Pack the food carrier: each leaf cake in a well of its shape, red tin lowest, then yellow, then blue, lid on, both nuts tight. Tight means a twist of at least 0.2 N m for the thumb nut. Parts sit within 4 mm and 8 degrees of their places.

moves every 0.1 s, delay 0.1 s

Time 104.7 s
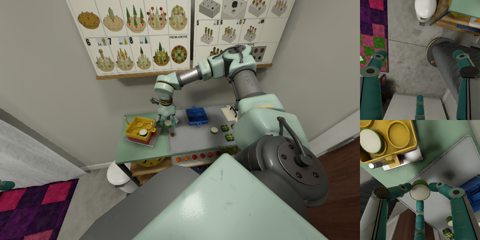C549 R484625360497600504586500551040t500472646i525514646m476514646e554544357 L393574250500600500564500577142t500582647i571459647m429459647e370532186 E461548

R449456508504482501500
R445475508504481501500
R442497509504480501500
R442517509505480500500
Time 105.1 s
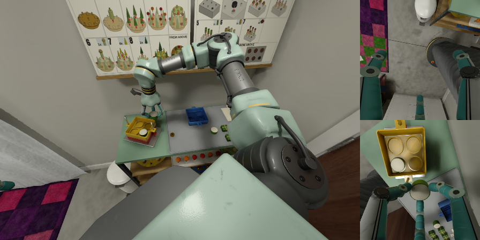C549 R465613363495600508573498568040t500472646i525514646m476514646e538535357 L393574250500600500564500577142t500582647i571459647m429459647e370532186 E461548

R445525509505481500500
R453525508505484500500
R463521506504487501500
R475515504503491501500
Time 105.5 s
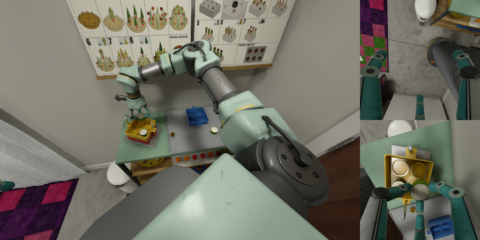C549 R446621367494599512556494582040t500472646i525514646m476514646e519540354 L393574250500600500564500577142t500582647i571459647m429459647e370532186 E461548

R486510502502494501500
R494504501
R499502500
hold
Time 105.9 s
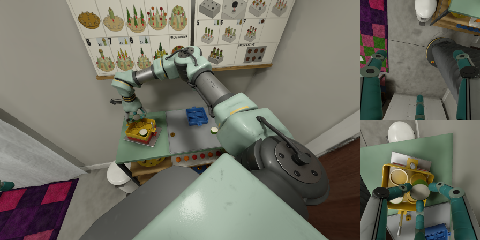C549 R440625368492599513550492586040t500472646i525514646m476514646e512544352 L393574250500600500564500577142t500582647i571459647m429459647e370532186 E461548

R501499500
hold
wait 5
R502506499501499499500
R502514499502499499500
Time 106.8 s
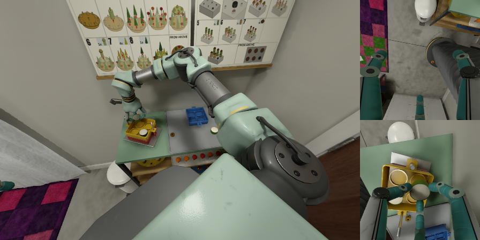C549 R440625368492599514550492586040t500472646i525514646m476514646e512544352 L393574250500600500564500577142t500582647i571459647m429459647e370532186 E461548

R501521499
R501521500
R501517499501500500500
R502512499
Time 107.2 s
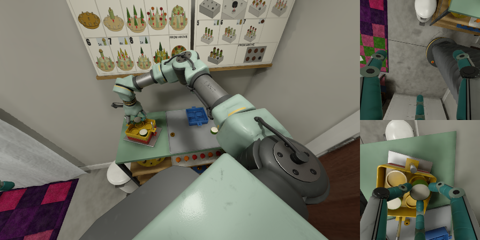C549 R440631368493599515550490586040t500472646i525514646m476514646e510548352 L393574250500600500564500577142t500582647i571459647m429459647e370532186 E461548

R502507498
R503504498499500500500
R502503499496500497500
R501504502493500495500t500506498i492496497m508495497
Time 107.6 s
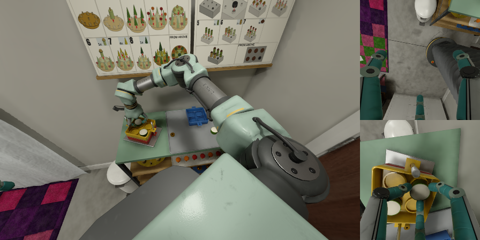C549 R440635367493599516550490586040t500472646i525514646m476514646e510550352 L393574250500600500564500577142t500582647i571459647m429459647e370532186 E461548

R500503502493500496500t500502499i497498499m503498499
Rt500499500i501500500m499500500
Rt500498500i502501500m498501500
Rt500497500i503502500m497502500
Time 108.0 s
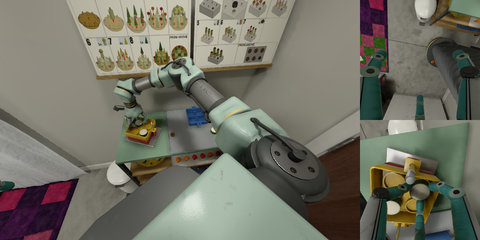C549 R440636368498600508549494587042t500471646i525515646m475514646e507552351 L393574250500600500564500577142t500582647i571459647m429459647e370532186 E461548

Rm498501500
Rt500499500i501501500
Rt500499500m499501500
R501498500i501500500m499501500
R501491499
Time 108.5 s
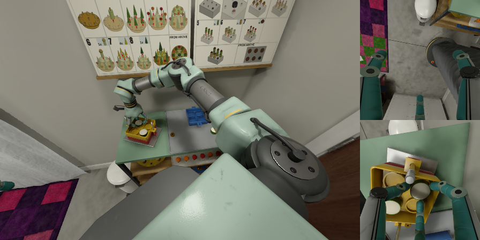C549 R440636368497600508549494587048t500468646i528516646m472516646e507552351 L393574250500600500564500577142t500582647i571459647m429459647e370532186 E461548

R501483499t500499500
R501475499m499500500
R502474499
R502480500
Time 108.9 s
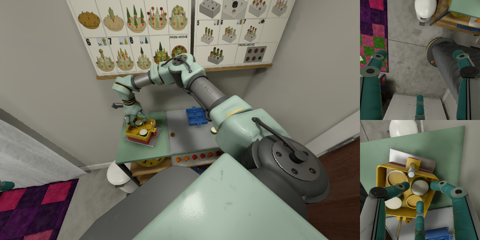C549 R440631368497600508549494587050t500467646i529516646m471516646e508549351 L393574250500600500564500577142t500582647i571459647m429459647e370532186 E461548

hold
hold
hold
R501499499
hold
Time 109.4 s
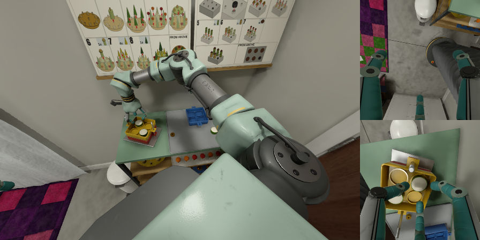C549 R440627368497600508549494587050t500467646i529516646m471516646e508546351 L393574250500600500564500577142t500582647i571459647m429459647e370532186 E461548

hold
R502499499
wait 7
R511495499500501500500i501501500
R523490499500503500500
R541483499499505500500
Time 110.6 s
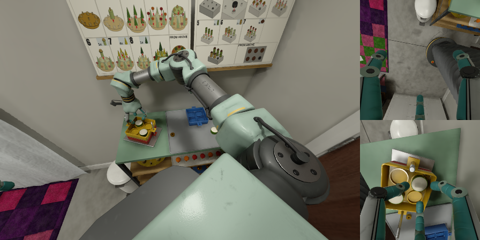C549 R441627368498600508549494587051t500467646i529517646m471516646e509546351 L393574250500600500564500577142t500582647i571459647m429459647e370532186 E461548

R554477498499507500500
R563474498498508500500m500501500
R566475497498508500500
R568486497498509500500
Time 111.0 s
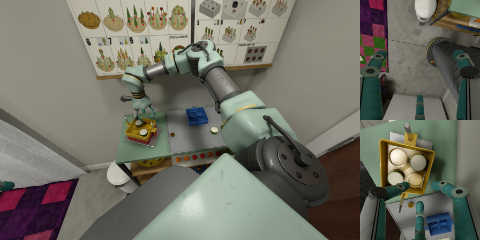C549 R457621367498600508555495583051t500467646i530517646m471517646e525540355 L393574250500600500564500577142t500582647i571459647m429459647e370532186 E461548

R568498497498509500500
R568509497498509500500
R568513497498509500500
R568516497498509499500
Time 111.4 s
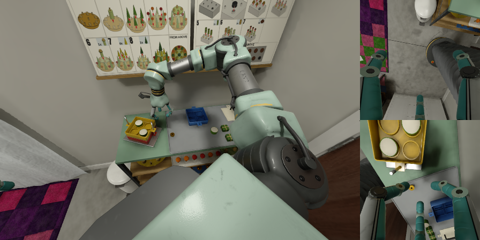C549 R480618366498600506564497577051t500467646i530517646m471517646e548538357 L393574250500600500564500577142t500582647i571459647m429459647e370532186 E461548

R568516497498508499500
R568516497498508499500
R568516497499508500500
R568516496499509500500
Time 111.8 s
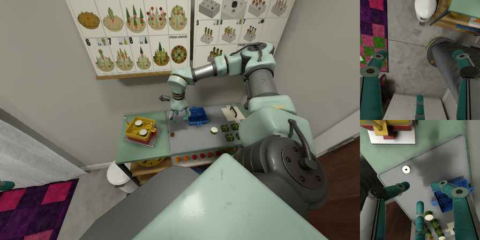C549 R503624366499600504571498570051t500467646i530517646m471517646e570542353 L393574250500600500564500577142t500582647i571459647m429459647e370532186 E461548

R568516496499509500500
R568516497498509499500
R567516497498509499500
R565516497498508499500
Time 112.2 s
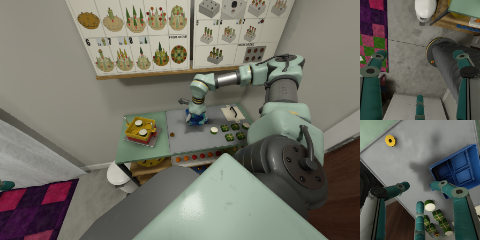C549 R527630365499600502579499562051t500467646i530517646m471517646e591548344 L393574250500600500564500577142t500582647i571459647m429459647e370532186 E461548

R561515497499508499500
R552512497499507499500
R542509497500505499500
R530506498500504499500
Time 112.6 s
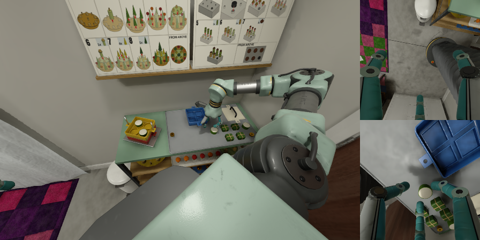C549 R548636364500600500584500554051t500467646i530517646m471517646e606553331 L392574250500600500564500577142t500582647i571459647m429459647e369532186 E461548

R520503499
R510501499
hold
R501499498500500500500
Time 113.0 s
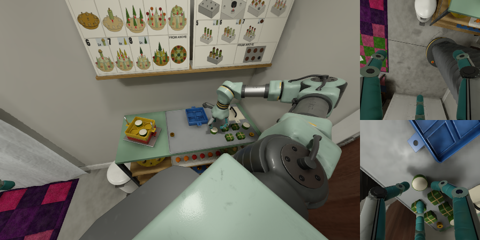C549 R557638364500600500586500551051t500467646i530517646m471517646e611555326 L392574250500600500564500577142t500582647i571459647m429459647e369532186 E461548

hold
hold
R500498499
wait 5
R499505499
R498512499
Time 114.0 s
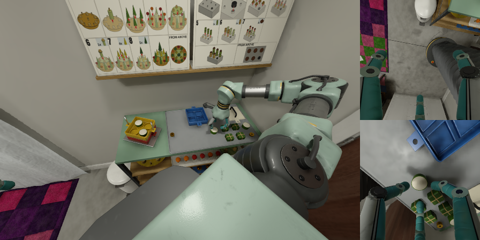C549 R557638364500600500586500551051t500467646i530517646m471517646e611555326 L392574250500600500564500577142t500582647i571459647m429459647e369532186 E461548

R498520498
R499522499
R500520499
R500514499500500501500
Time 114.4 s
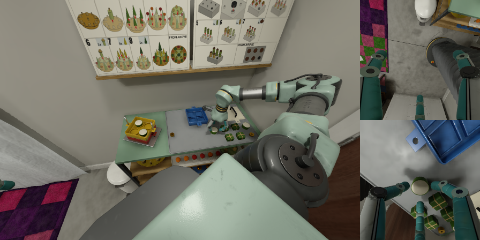C549 R556644364500600500586500551051t500467646i530517646m471517646e609555329 L392574250500600500564500577142t500582647i571459647m429459647e369532186 E461548

R500507498
hold
hold
Rt500503500i497498500m503498500
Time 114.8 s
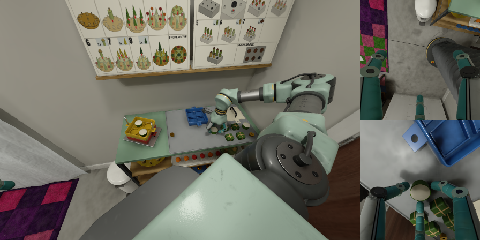C549 R556648364500600500586500551051t500467646i530517646m471517646e608555330 L392574250500600500564500577142t500582647i571459647m429459647e369532186 E461548

Rt500504500i491495500m504497500
Ri495497500
Rt500504500i496498500m504497500
Rt500499501i499500500m501500500
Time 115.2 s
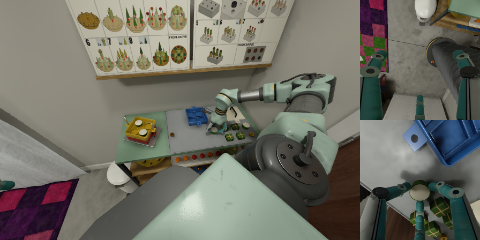C549 R556648364500600500586500551043t500470646i525515647m474515647e608555330 L392574250500600500564500577142t500582647i571459647m429459647e369532186 E461548

Rt500502499i495497498m505498498
Rt500506498i490494496m509495496
Rt500509497i488493495m512494496
Rm510494496
hold
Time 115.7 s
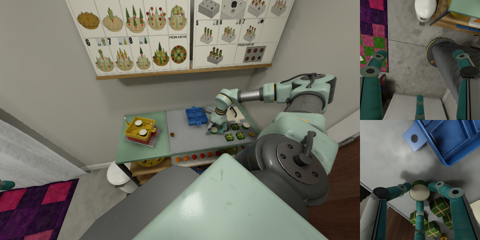C549 R556648364500600500586501551041t500471646i524513646m475514646e608555330 L392574250500600500564500577142t500582647i571459647m429459647e369532186 E461548

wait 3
R499498499
hold
hold
R496490499
R490482498
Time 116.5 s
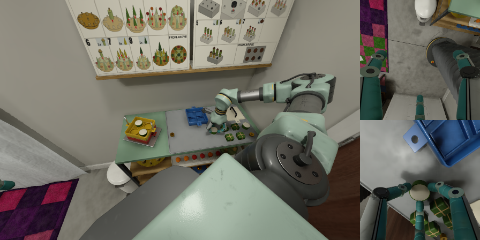C549 R556648364500600500586500551040t500471646i524513646m475514646e608555330 L392574250500600500564500577142t500582647i571459647m429459647e369532186 E461548

R473475497
R455473495499500501500
R440472495499500502500
R435472494
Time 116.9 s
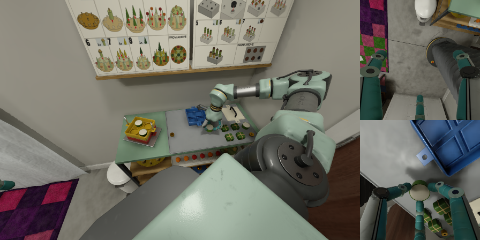C549 R545641364499600500586501551040t500471646i524513646m475514646e605554333 L392574250500600500564500577142t500582647i571459647m429459647e369532186 E461548

R434472494499500502500
R435472493499500502500
R435472493499500502500
R435472493499500502500
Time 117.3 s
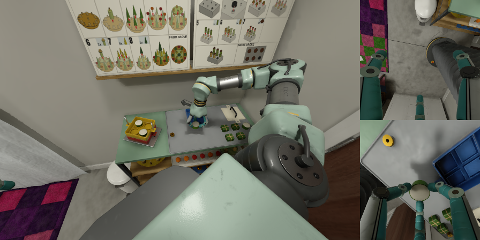C549 R523631362497600498586504551040t500471646i524513646m475514646e591550344 L393574250500600500564500577142t500582647i571459647m429459647e370532186 E461548

R435472494498500502500
R435472494498500502500
R435472494499500503500
R434472494499500503500
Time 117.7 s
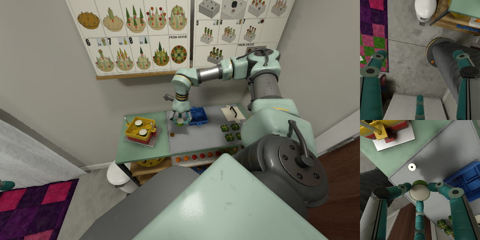C549 R500622360495600496586506551040t500471646i524513646m475514646e573545352 L393574250500600500564500577142t500582647i571459647m429459647e370532186 E461548

R435472493
R435473493499500502500
R434474494499500502500
R434479494499500503500
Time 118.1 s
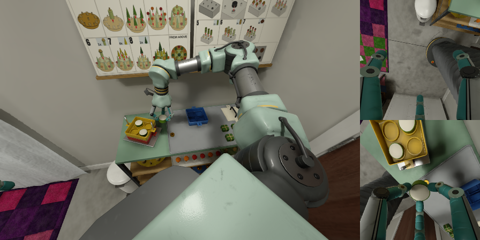C549 R477613358492600495586509551040t500471646i524513646m475514646e553541357 L393574250500600500564500577142t500582647i571459647m429459647e370532186 E461548

R435492494
R437507494499500503500
R442523494
R447531495
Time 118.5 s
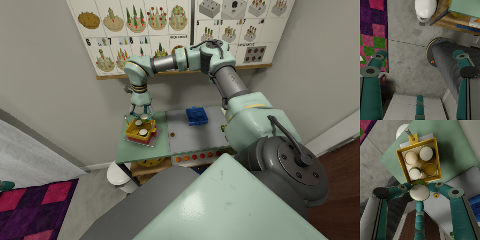C549 R454611356490599493586512550040t500471646i524513646m475514646e532540357 L393574250500600500564500577142t500582647i571459647m429459647e370532186 E461548

R457532496500501502500
R466527497
R478520498
R487513498
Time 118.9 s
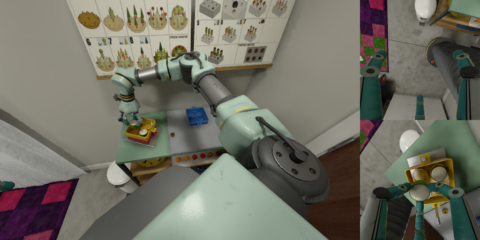C549 R439622354489599493586513550040t500471646i524513646m475514646e516548354 L393574250500600500564500577142t500582647i571459647m429459647e370532186 E461548

R494506499
hold
R501499500500500501500t500508497i490495497m510495497
hold
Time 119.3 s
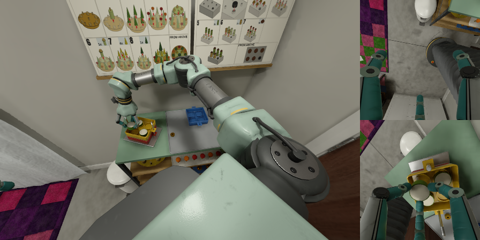C549 R436625354488599493586513550040t500471646i524513646m475514646e512551353 L393574250500600500564500577142t500582647i571459647m429459647e370532186 E461548

hold
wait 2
R502499500
R503499500
hold
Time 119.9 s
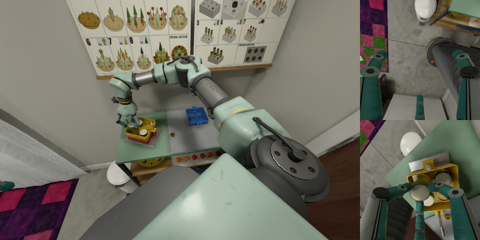C549 R436625354488599493586514550040t500472646i524514646m475514646e512551353 L393574250500600500564500577142t500582647i571459647m429459647e370532186 E461548

hold
hold
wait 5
R501507500499499500500
R501515500498499501500
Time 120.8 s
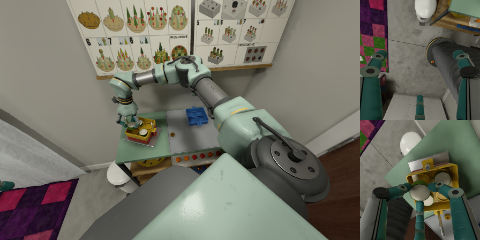C549 R436625354488599493586514550040t500472646i524514646m475514646e513551353 L393574250500600500564500577142t500582647i571459647m429459647e370532186 E461548

R502521500497499501500
R502520500
R502517500
R502512500
